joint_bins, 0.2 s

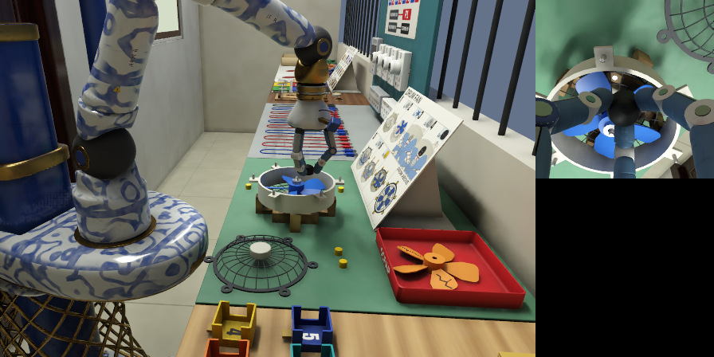R joints 10 19 53 108 -18 62 -146, 400 226 952, 0 -1 -100, -96 -28 0, 22, tips 0 -19 146, 16 9 146, -17 9 147. Torso joints 454. Base. Camera 612 -569 1256, -33 87 -38, 93 36 1

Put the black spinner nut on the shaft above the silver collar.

118 131 139 122 125 136 112 13 128 128 128 128 128 128 128 128 128 128 128 128 128
